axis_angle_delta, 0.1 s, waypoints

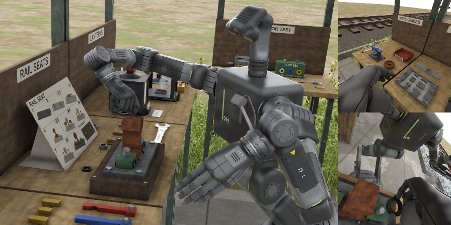R 376 -251 259, -1 0 -100, -71 71 0, 21, tips 17 22 107, 17 71 108, 7 45 63, -10 43 56, -22 41 51. L 418 403 320, 32 -56 -77, -87 -50 0, 96, tips 15 12 123, 21 -106 124, 4 -106 125, -13 -107 122, -28 -104 102. Base. Camera 876 1247 794, -39 -87 -31, -92 39 6

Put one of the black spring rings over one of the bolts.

right position: -0.2 2.3 -4.3; rotation: -0.01 0.00 1.00 6.5; gripper: 0.6; thumb: 0.1 0.8 -0.3; index: 0.1 -0.8 -0.3; middle: 0.0 0.0 0.0; ring: 0.0 0.0 0.0; little: 0.0 0.0 0.0
left position: 0.0 0.0 0.0; rotation: 0.32 -0.94 -0.11 0.1
base: 0.0 0.0 0.0
